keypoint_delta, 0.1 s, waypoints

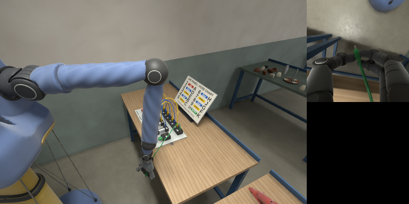R -69 1050 614, -3 100 6, -59 -6 80, 4, tips 0 -16 159, 15 12 161, -15 9 159. Base. Camera 1847, -1 57 82, 100 2 0

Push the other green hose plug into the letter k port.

R487430490504498526508497518t500502499i500496498m500500500 B500500500
